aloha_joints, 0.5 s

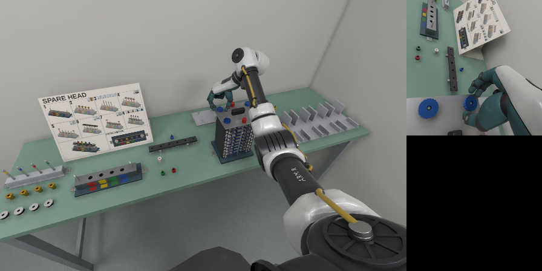R joints 51 31 67 54 -98 -49, 584 -396 245, 0 1 -100, 68 73 1, 33, tips 15 22 125, 24 71 125, 7 71 125, -10 40 66, -22 39 60. Torso joints 413. Base. Head -28 45. Camera 68 -43 713, 62 -33 -71, -47 -88 0
[0.891, 0.536, 1.167, 0.943, -1.707, -0.863, 0.35, 0.015, 0.022, 0.125, 0.024, 0.071, 0.125, 0.007, 0.071, 0.125, -0.010, 0.040, 0.066, -0.022, 0.039, 0.060, 0.413, 0.000, 0.000, 0.000, -0.487, 0.786]

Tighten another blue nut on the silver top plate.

[0.892, 0.534, 1.167, 0.930, -1.707, -0.856, 0.22, 0.015, 0.026, 0.125, 0.024, 0.062, 0.125, 0.007, 0.062, 0.125, -0.010, 0.040, 0.066, -0.021, 0.039, 0.059, 0.413, 0.000, 0.000, 0.000, -0.487, 0.787]
